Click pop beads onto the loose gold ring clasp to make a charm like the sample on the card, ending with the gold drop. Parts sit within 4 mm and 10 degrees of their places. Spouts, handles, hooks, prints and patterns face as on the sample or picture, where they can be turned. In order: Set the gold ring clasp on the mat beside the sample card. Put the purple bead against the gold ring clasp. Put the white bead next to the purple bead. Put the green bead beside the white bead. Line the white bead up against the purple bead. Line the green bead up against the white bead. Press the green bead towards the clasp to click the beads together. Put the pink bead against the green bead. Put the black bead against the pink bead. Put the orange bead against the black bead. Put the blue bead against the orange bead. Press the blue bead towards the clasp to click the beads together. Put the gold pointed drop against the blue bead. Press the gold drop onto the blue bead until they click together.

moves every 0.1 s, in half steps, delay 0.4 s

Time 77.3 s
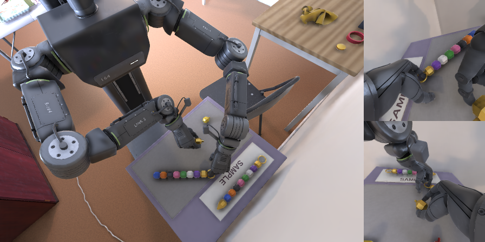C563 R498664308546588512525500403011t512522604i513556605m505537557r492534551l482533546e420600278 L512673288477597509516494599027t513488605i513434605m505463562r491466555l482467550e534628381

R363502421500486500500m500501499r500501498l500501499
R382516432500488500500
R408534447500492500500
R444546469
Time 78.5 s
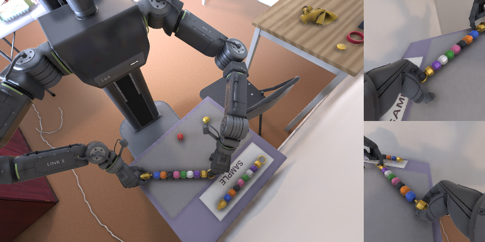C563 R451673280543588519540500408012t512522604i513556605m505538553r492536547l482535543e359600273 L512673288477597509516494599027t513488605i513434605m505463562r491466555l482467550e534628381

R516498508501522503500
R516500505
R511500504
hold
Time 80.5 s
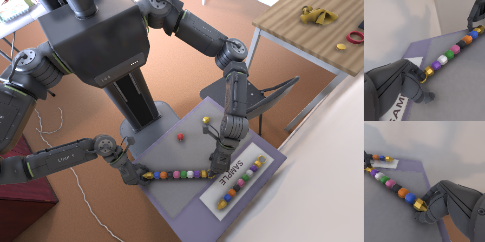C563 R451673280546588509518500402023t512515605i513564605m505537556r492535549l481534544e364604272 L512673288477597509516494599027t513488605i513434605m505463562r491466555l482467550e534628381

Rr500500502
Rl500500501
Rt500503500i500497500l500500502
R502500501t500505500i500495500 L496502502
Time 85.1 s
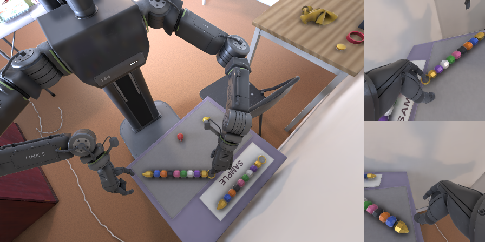C563 R445652270547588503507500400027t512512604i512566605m506537562r492534555l483533550e353594276 L513665290477597509516494599027t513488605i513434605m505463562r491466555l482467550e536626382

L510480534
hold
hold
hold
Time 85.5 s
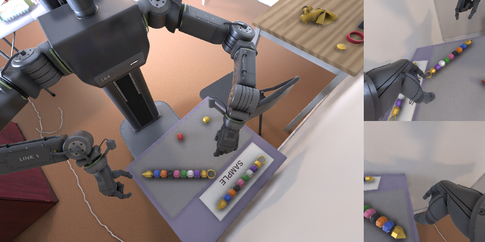C563 R445651268547588503507500400027t512512604i512566605m506537562r492534555l483533550e351593277 L517652302477597509515495599027t513488605i513434605m505463562r491466555l482467550e541620393

hold
hold
hold
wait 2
R505508499500500484500
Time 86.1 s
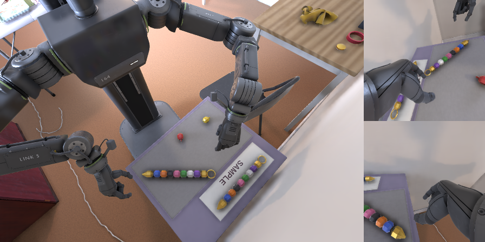C563 R445651268547588503507500400027t512512604i512566605m506537562r492534555l483533550e351593276 L518651304477597509516494599027t513488605i513434605m505463562r491466555l482467550e542619396

R511520497501502468500 L498502499
R517546503502502450500 L494516487
R518568517502502445500 L486536468500502500500
R508576549502502478500 L478564443500504500500e480526444
R497568575500502516500 L475582425
R490554580499502544500 L475582425
R486544566498502550500 L480570439498502499500
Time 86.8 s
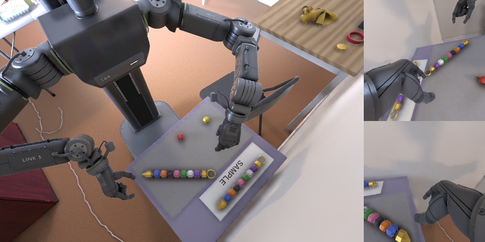C563 R447654268559581503506500400027t512512604i513566605m506537562r492534555l483533550e348597278 L518651304477597509516494599027t513488605i513434605m505463562r491466555l482467550e542619396

R489544542499500537500 L487552464
R493544524499500521500 L491538483
R504532509 L495530497
R512516503 L498524499
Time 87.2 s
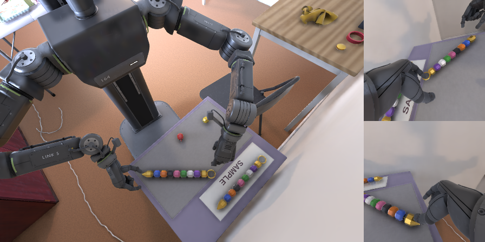C563 R447665277561579503504500400027t512512604i513566605m506537562r492534555l483533550e354605276 L514663293477597510518494598027t513488605i513434605m505463562r491466555l482467550e538624385

L499516502
hold
R502500501
hold
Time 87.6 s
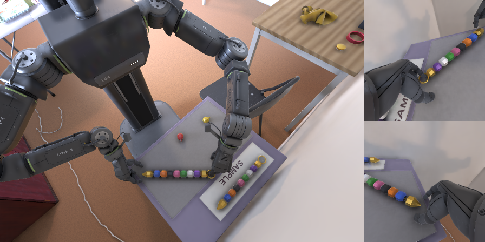C563 R446673282547588502504500400027t512512604i513566605m506537562r492534555l483533550e362608273 L513671288477597510518494598027t513488605i513434605m505463562r491466555l482467550e534628381

hold
R502498501t500505500i500495500 L495502504
R503498502 L491504504
Rt500505500i500495500 L491510504
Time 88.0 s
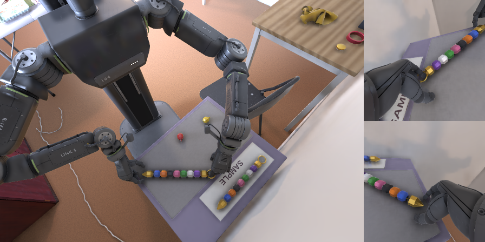C563 R448673282547588502504500400027t512512604i513566605m506537562r492534555l483533550e363608273 L513673288477597510518494598027t513488605i513434605m505463562r491466555l482467550e534629381

Rt500504500i500495500 L493514503
Rt500504500i500495500
R500500500t500504500i500495500
Rt500504500i500495500
Rt500504500i500495500
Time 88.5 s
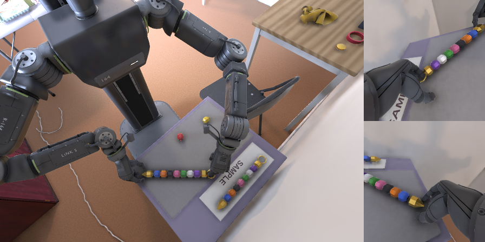C563 R448673282547588502504500400020t512517604i513561605m506537562r492534555l483533550e364609273 L512674288477597510518494598027t513488605i512434605m505463562r491466555l482467550e534629381

Rt500504500i500495500
Rt500504500i501495500
Rt500504500i501495500 L496510502
R502498501t500505500i501495500 L495510504
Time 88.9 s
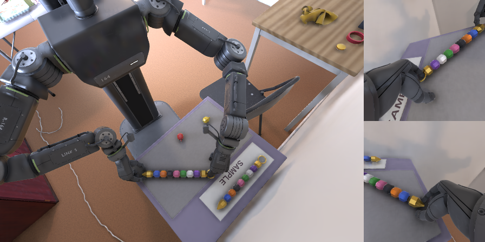C563 R448673282547588502504500400013t513521604i513556605m506537562r492534555l483533550e364609273 L512674288477597508518496598026t513488605i512434605m505463562r491466555l482467550e534629381

R511498502t500505500i500495500 L491510504i501498501
R521498501t500501500i500498500 L484510504
R535500500t502511496i502488495m500500499r500500499l500500499 L475510506
R544500501t505522491i505478489m500500497r500500497l500500498 L468510507
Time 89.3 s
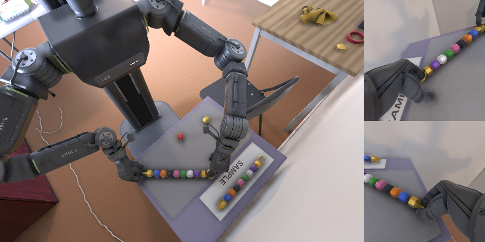C563 R448673282547588502504500400005t513526605i513550606m506537562r492534555l483533550e364609273 L512674288477597508518496598026t513488605i512435605m505463562r491466555l482467550e534630381

R541500501t507533483i507469480
Rm500500497l500500498 Li503498500
R531500502m500500497r500500498l501500498 L470510503i504498500
Ri507469481r500500498
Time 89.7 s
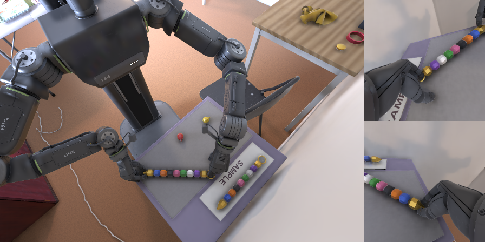C563 R450673282547588502504500400003t509527605i513548606m506537562r492534555l483533550e366609272 L511674288478597508517496598026t513488605i511435605m505464562r491466555l482467550e534630381

R502500501500500500500m500500497r500500498l500500498 L502500501500500500500
Li505499501
Rm500500497r500500498l500500498
Li505499501
